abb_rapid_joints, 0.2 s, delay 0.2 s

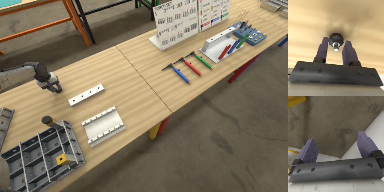R joints -32 128 14 101 119 -64 20, 480 -450 310, 0 0 -100, 0 -100 0, 94. L joints 77 73 -117 56 111 -55 -146, 408 720 37, 0 0 -100, -84 55 0, 36. Torso joints 373. Base. Head 23 60. Camera 221 26 705, 46 19 -87, 39 -92 0
T_ROB_R: MoveAbsJ [-32.1,127.7,14.3,101.5,119.3,-63.6,19.9], vmax, fine, tool0;
T_ROB_R: g_MoveTo 94.0;
T_ROB_L: MoveAbsJ [76.7,73.4,-117.1,56.2,111.2,-55.3,-146.0], vmax, fine, tool0;
T_ROB_L: g_MoveTo 35.7;
Set_torso [372.6];
Set_base [0.0,0.0,0.0];
Set_head [23.0,60.2];

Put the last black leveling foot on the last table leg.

T_ROB_L: g_MoveTo 0.0;
Set_base [0.0,-0.1,0.0];
